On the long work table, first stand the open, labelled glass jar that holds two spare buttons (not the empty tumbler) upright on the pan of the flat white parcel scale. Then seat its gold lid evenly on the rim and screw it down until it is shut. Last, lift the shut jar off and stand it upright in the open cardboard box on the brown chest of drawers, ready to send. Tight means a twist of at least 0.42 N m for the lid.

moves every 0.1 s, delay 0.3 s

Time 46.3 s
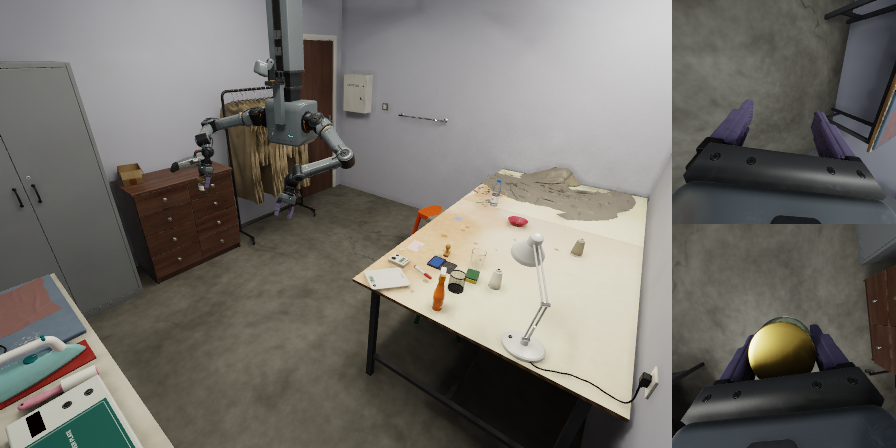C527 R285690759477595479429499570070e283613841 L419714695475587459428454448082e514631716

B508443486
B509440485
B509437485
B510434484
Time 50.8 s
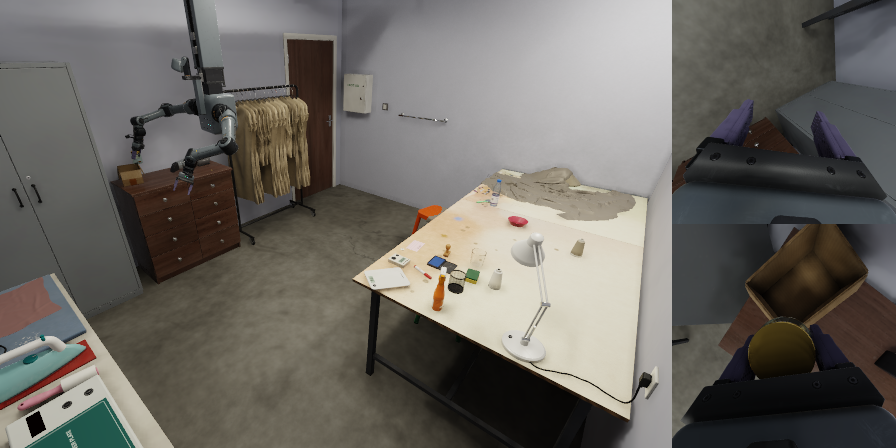C527 R097690914463593497492500600070e150609982 L235714788464587468416454471082e330631781

hold
R489501503500499500500
R477503506500498500500
R465505509500498500500
R458508511500497500500
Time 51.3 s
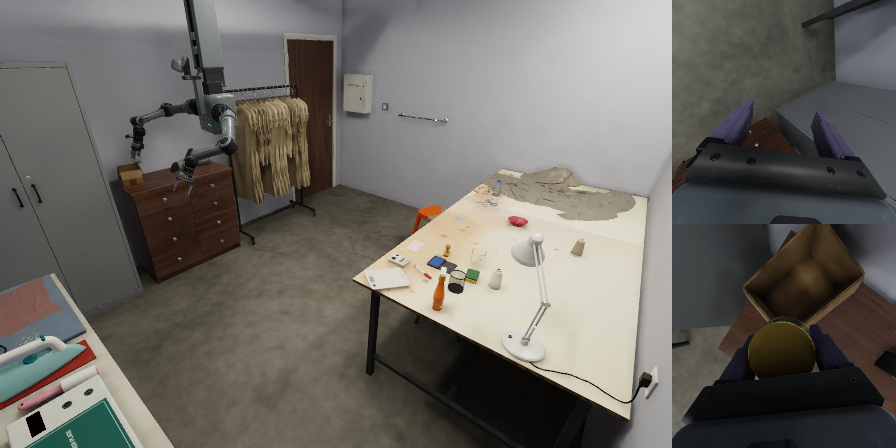C527 R097690915463593497493500600070e150609983 L235714788464587468416454471082e330631781

R455515513500496500500
R457524513500496501500
R466535510500497501500
R476543507
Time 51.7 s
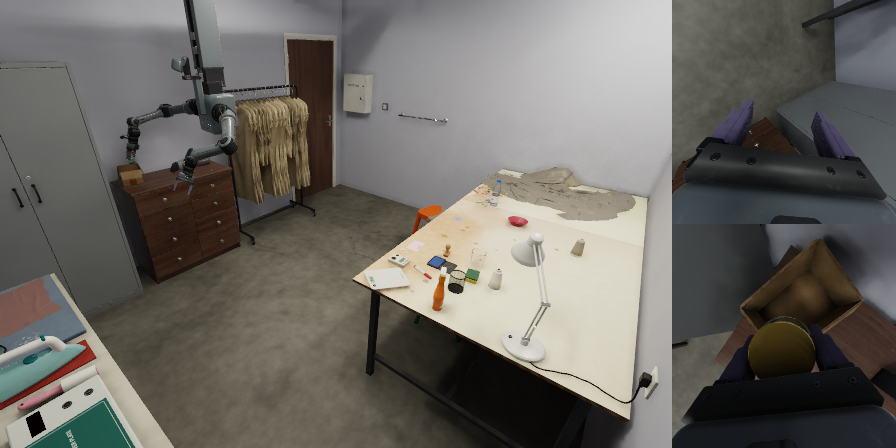C527 R083692918463593496490500599070e149610979 L235714788464587468416454471082e330631781

R487548504500499501500e497518477
R495548502
R499542500
R501535500
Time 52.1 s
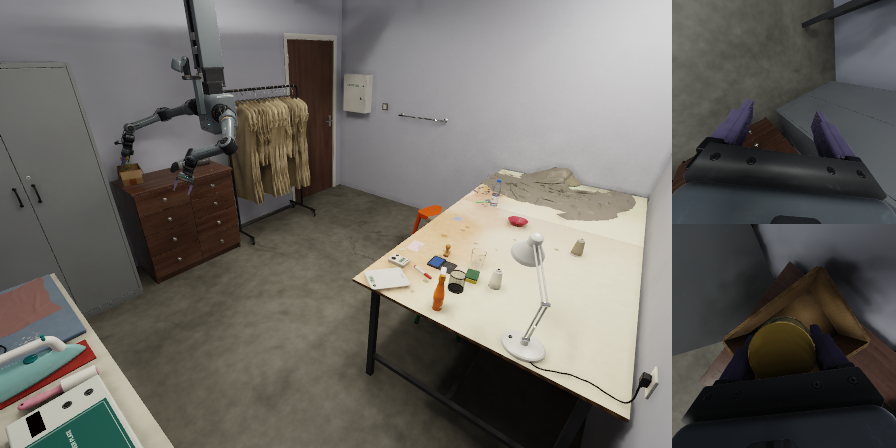C527 R067707922464593495485500599070e147617970 L235714788464587468416454471082e330631781

R500525500
R500516500
R500508500
hold
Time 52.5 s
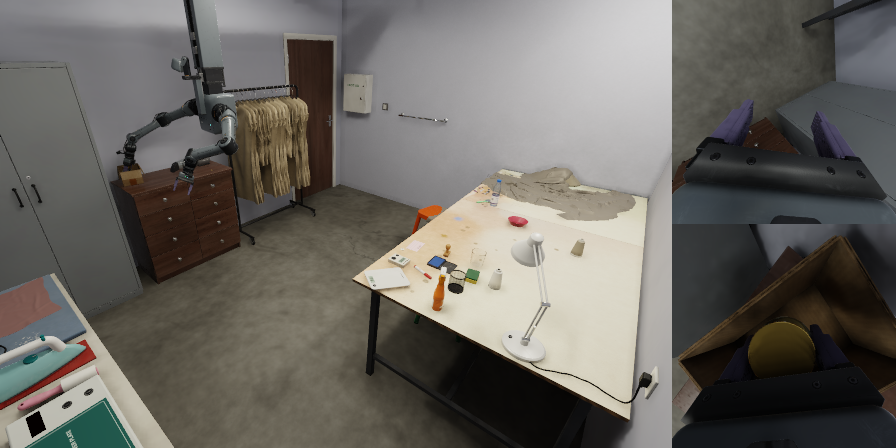C527 R066726923463593494485500599070e147625961 L235714788464587468416455471082e330631781

hold
hold
R500500500
R500502500
